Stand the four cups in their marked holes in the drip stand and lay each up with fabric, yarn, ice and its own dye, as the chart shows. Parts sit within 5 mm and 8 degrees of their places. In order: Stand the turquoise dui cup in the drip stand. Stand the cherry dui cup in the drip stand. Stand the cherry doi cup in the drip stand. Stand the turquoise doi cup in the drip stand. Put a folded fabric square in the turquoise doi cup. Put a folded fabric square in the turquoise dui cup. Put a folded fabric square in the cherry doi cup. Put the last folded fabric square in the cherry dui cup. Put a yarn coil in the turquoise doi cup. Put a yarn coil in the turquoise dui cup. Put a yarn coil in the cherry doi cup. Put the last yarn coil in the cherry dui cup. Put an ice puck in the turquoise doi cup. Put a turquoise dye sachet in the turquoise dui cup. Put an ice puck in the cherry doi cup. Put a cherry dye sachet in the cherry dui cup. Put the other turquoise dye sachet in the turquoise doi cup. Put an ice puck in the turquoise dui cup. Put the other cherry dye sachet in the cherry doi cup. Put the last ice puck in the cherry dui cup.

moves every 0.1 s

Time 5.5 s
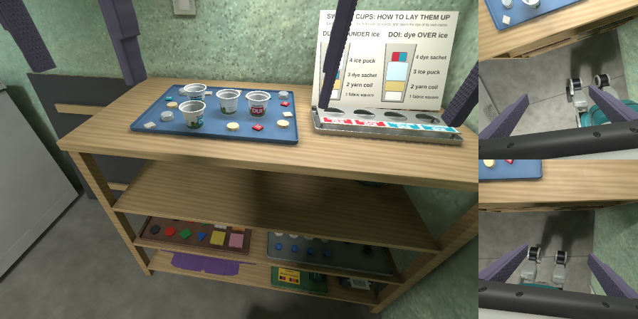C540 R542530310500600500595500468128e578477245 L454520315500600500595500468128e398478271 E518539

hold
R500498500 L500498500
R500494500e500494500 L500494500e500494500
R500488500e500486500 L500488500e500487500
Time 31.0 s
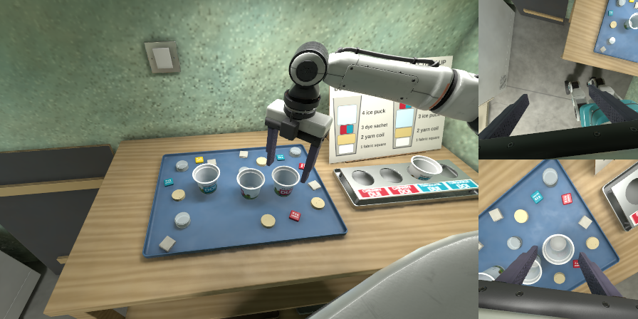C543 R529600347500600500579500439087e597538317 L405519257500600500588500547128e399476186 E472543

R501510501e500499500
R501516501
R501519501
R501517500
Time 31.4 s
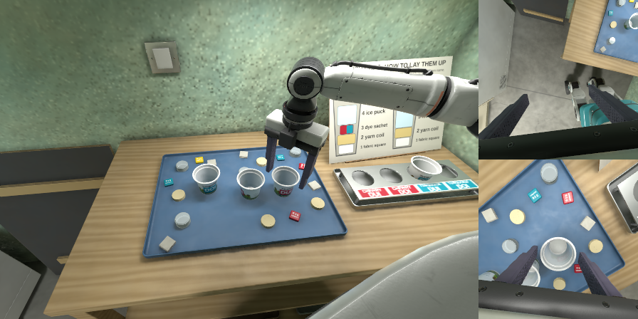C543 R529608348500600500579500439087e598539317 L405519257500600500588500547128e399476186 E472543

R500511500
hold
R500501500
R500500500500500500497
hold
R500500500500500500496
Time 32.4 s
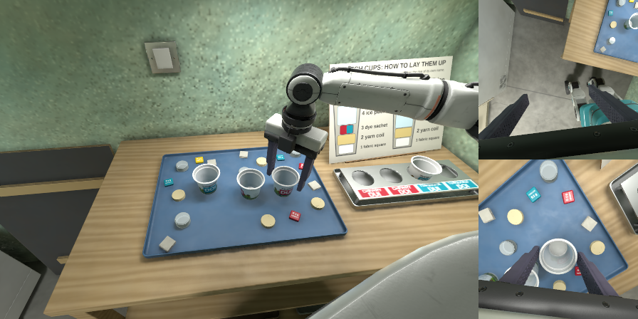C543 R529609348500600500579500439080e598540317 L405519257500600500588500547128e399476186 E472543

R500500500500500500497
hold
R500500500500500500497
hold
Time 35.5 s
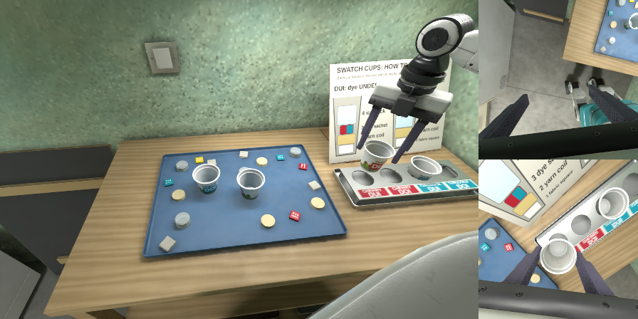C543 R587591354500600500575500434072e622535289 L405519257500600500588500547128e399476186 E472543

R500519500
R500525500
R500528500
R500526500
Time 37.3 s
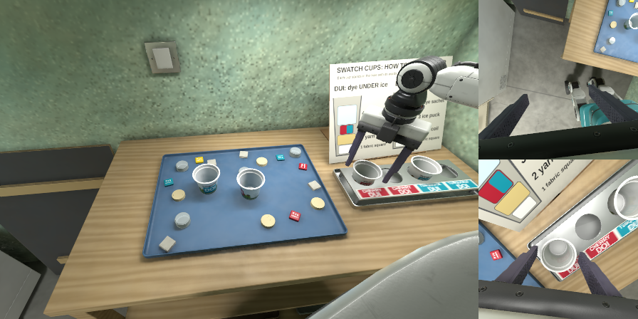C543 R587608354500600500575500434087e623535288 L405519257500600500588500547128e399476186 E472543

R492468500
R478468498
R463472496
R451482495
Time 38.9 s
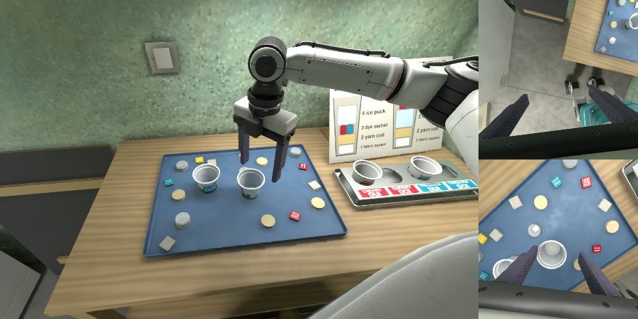C543 R510599346501600500576499435087e581537326 L405519257500600500588500547128e399476186 E472543

R487507498
R494504499
hold
hold
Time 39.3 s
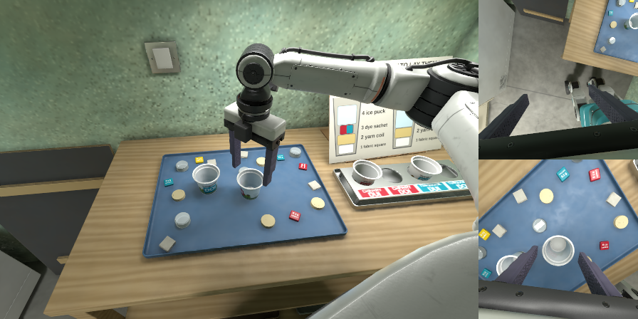C543 R506600346500600500576500435087e578538327 L405519257500600500588500547128e399476186 E472543

hold
hold
R500504500
R500510500
R500516500
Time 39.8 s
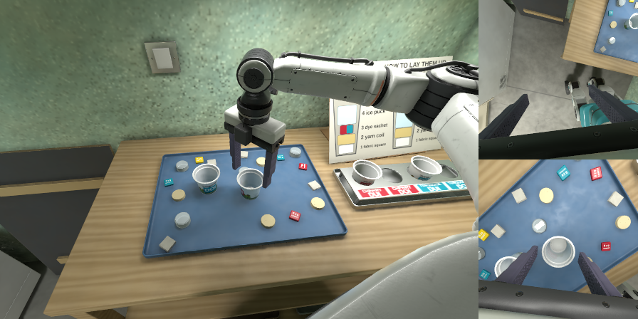C543 R506603346500600500576500435087e578539327 L405519257500600500588500547128e399476186 E472543

R500520500
R500517500
R500511500
hold
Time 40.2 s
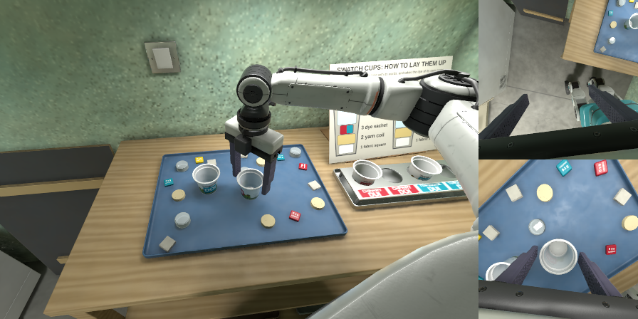C543 R506609346500600500576500435087e578542326 L405519257500600500588500547128e399476186 E472543

R500501500
R500500500500500500497
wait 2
R500500500500500500496
hold
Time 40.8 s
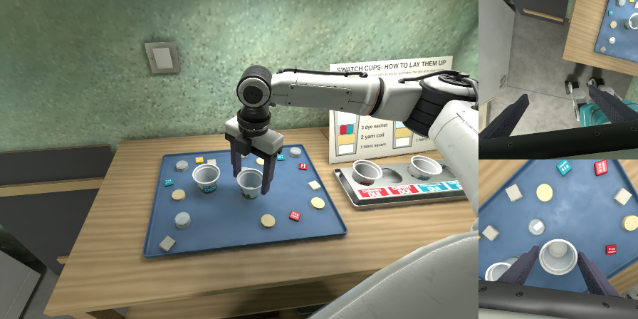C543 R506610346500600500576500435083e578542326 L405519257500600500588500547128e399476186 E472543

R500500500500500500497
hold
R500500500500500500497
hold
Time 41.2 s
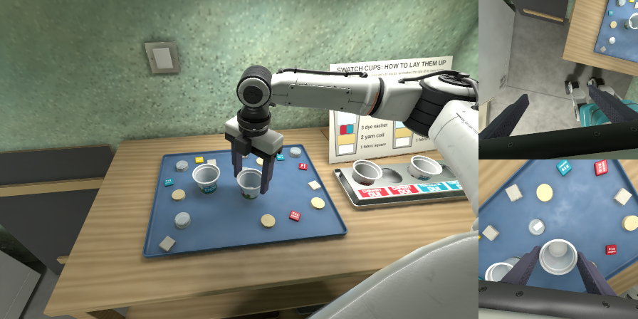C543 R506610346500600500576500435077e578542326 L405519257500600500588500547128e399476186 E472543

R500500500500500500497
hold
R500500500500500500497
hold
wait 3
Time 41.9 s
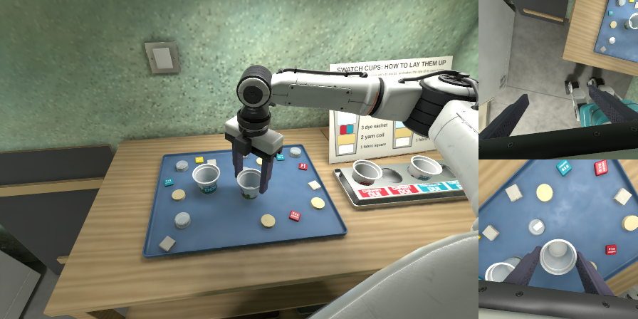C543 R506610346500600500576500435072e578542326 L405519257500600500588500547128e399476186 E472543

R501494500
R504488500500499500500
R511482501500498500500
R520478502500496500500
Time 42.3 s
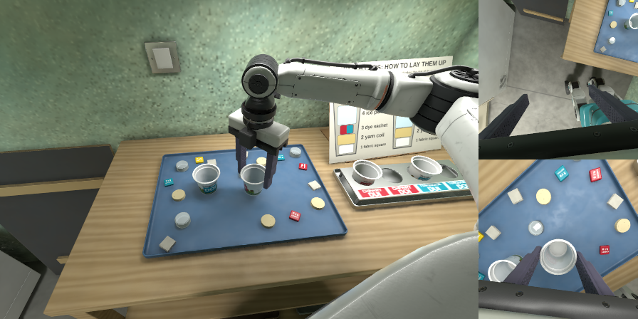C543 R509604346500600500577500437072e580540326 L405519257500600500588500547128e399476186 E472543

R532477504500490500500
R542478504500483500500e534489485
R549482505500479500500e537490480
R551485505500476500500
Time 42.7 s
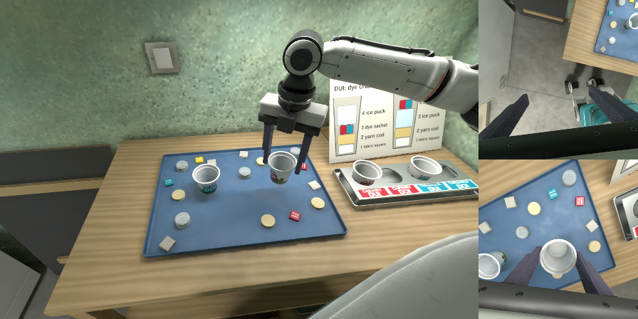C543 R528595348499600500591501459072e595536319 L405519257500600500588500547128e399476186 E472543

R551488506499474499500
R551490506499473499500
R551491506500473499500
R552493505500472499500
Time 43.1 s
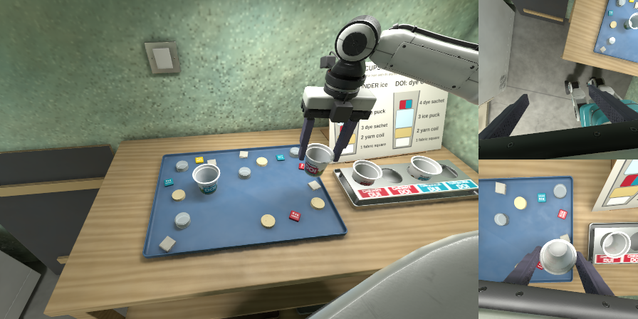C543 R550591350500600500600500499072e609536308 L405519257500600500588500547128e399476186 E472543

R551494505500472499500
R551495506500472500500
R551495506500472500500
R552496505500472499500
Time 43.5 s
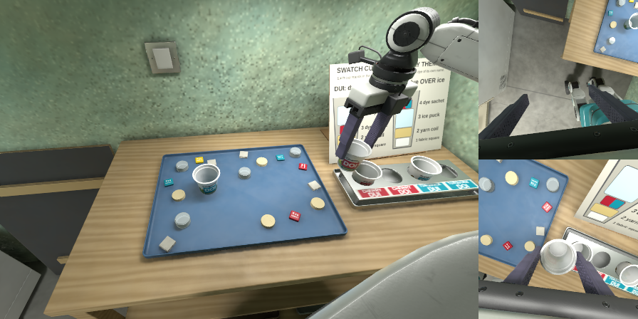C543 R570588352499600500594501535072e618535296 L405519257500600500588500547128e399476186 E472543

R552498505500473499500
R552498506500474499500
R551499506500476499500
R549500505500479499500
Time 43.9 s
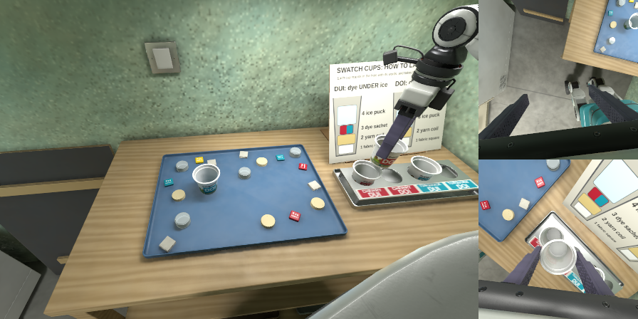C543 R595588355499600499571501571072e623535288 L405519257500600500588500547128e399476186 E472543

R541502504501484499500e506502490
R532504504501489499500e504503493
R521506503500494499500e503502496
R510507501e501501498
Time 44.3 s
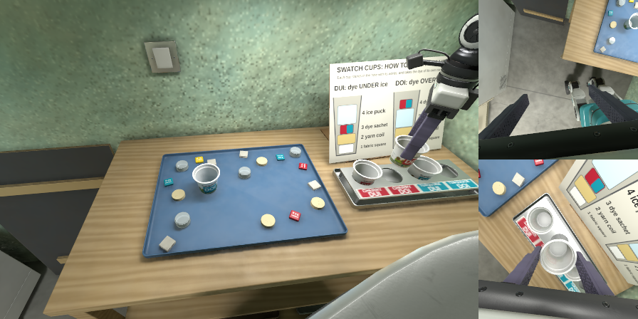C543 R608589356500600500560500580072e624535284 L405518257500600500588500547128e399476186 E472543

R504505501
hold
hold
hold
R499504500
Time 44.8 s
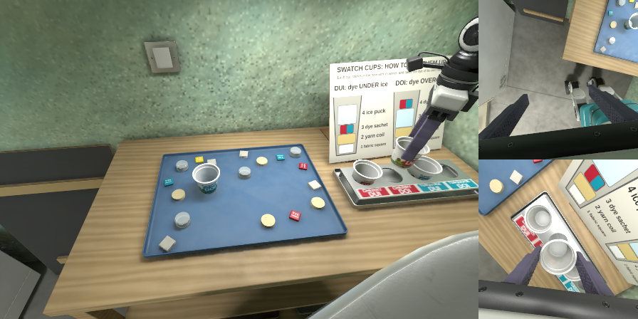C543 R608590356500600500560500580072e625536284 L405518257500600500588500547128e399476186 E472543

R499510500
R500518500
R500525500
R500528500
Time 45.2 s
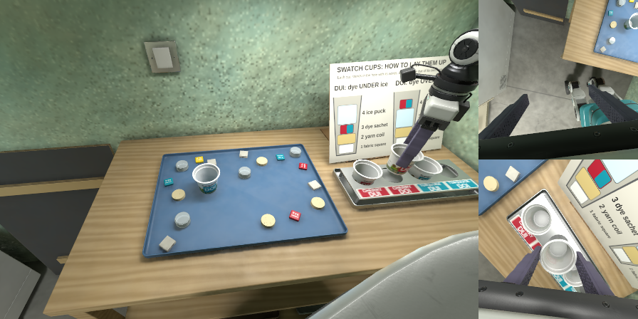C543 R608598356501600499560500580072e625535284 L405518257500600500588500547128e399476186 E472543

R500526500
R500521500
R500516500
R500511500
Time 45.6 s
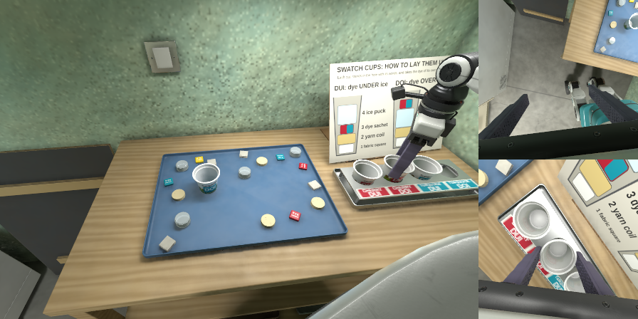C543 R608607356500600499560500580072e625535284 L405518257500600500588500547128e399476186 E472543

R500507500501500500515
R500503500
R501501500500500500500
hold
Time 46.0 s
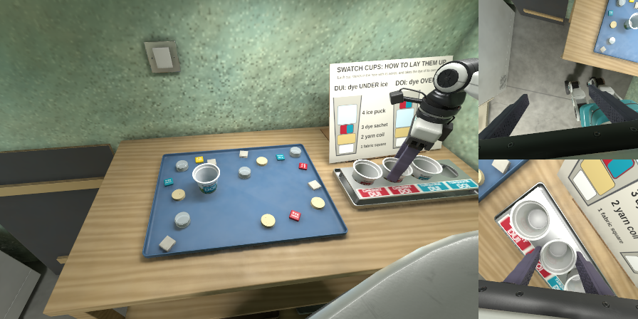C543 R608609356500600500560500580075e625535283 L405518257500600500588500547128e399476186 E472543

hold
hold
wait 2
R500494500
R500486500
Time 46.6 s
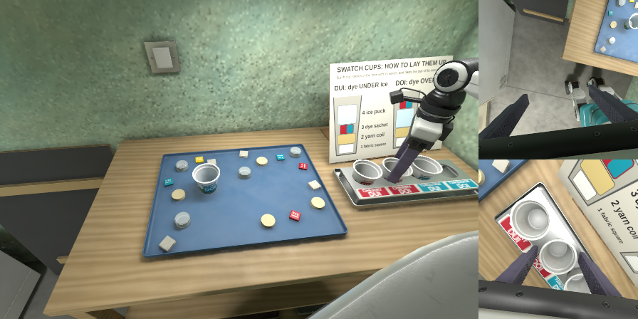C543 R608608356500600500560500580087e625535283 L405518257500600500588500547128e399476186 E472543

R499476500500501500500
R495469499500503500500
R477473499500508500500
R457482498500512500500
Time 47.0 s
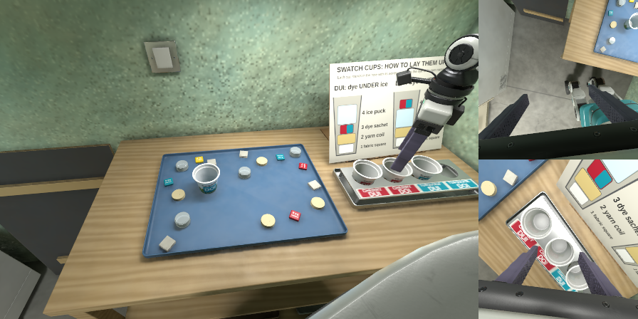C543 R604597356500600501565499576087e625535284 L405518257500600500588500547128e399476186 E472543

R443491498499514500500
R437497497499516500500
R435501497500518501500
R435502497500519501500
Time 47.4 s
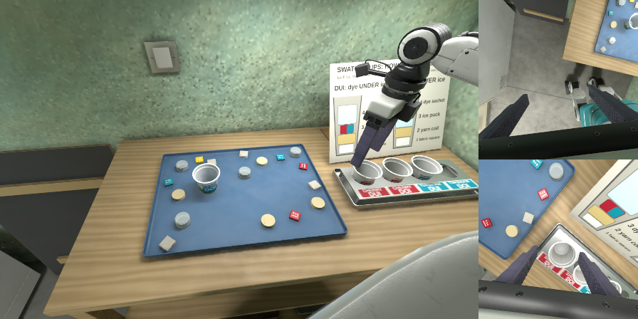C543 R578594355501600500581499559087e620536293 L405518257500600500588500547128e399476186 E472543

R436502497500520501500e478499532 Le500499500
R436501497500521501500
R435500497500521501500
R435503496499521500500
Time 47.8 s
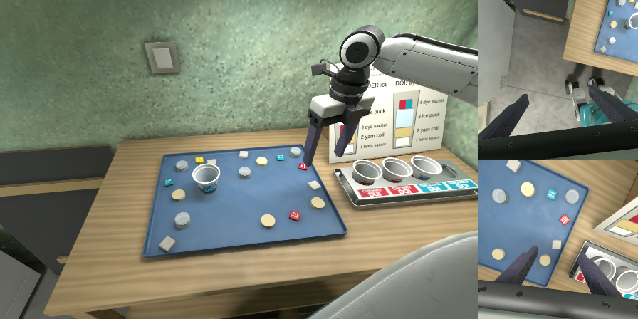C543 R549595354500600500595499531087e608536308 L405519257500600500588500547128e399476186 E472543

R436503497500521500500
R436502497500521501500e458500531
R436502497500521501500e454499528
R435502497501520501500e451499525
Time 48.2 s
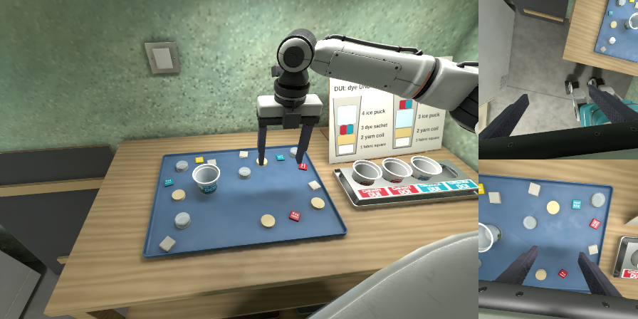C543 R521597352501600499600499500087e589536322 L405519257500600500588500547128e399476186 E472543

R435503498501518501500e448500522
R436503498500517501500e446501517
R440504497500516501500e448501512
R446504497501513501500e452500507
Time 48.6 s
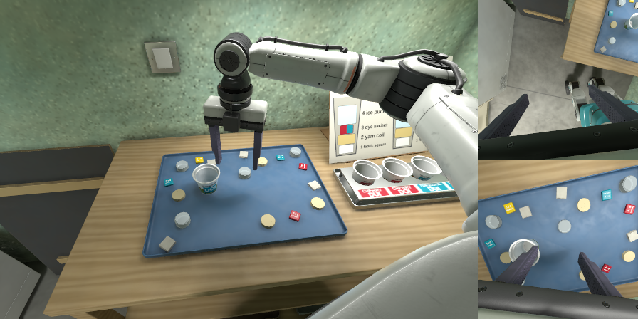C543 R494598351501600499597499474087e565536330 L405519257500600500588500547128e399476186 E472543

R455504498501510501500e460501503
R465504499501507501500e468501501
R476505500
R485504500500501501500
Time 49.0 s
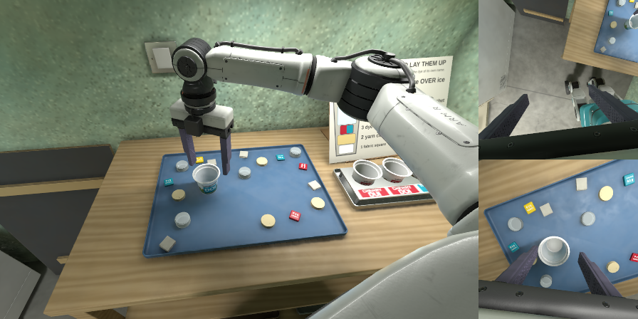C543 R478600351501600500593499463087e550537331 L405519257500600500588500547128e399476186 E472543

R493503500
hold
hold
hold
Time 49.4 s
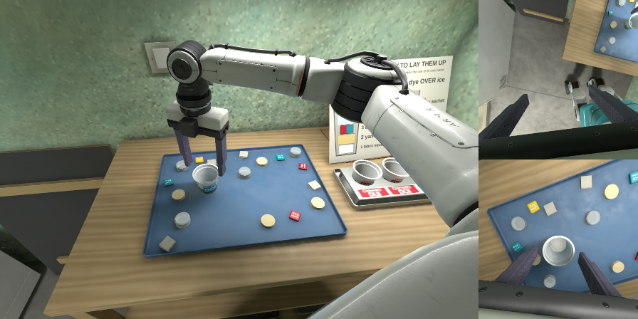C543 R476600351500600500593500463087e548537330 L405519257500600500588500547128e399476186 E472543

hold
hold
R501500499
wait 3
R500504501
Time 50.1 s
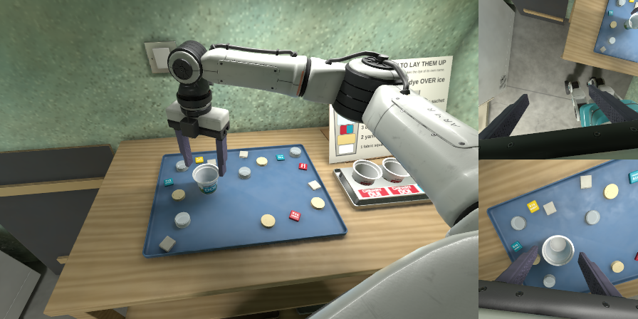C543 R476600350500600500593500463087e548537330 L405519257500600500588500547128e399476186 E472543

R500510500
R500516500
R500519500
R500516500
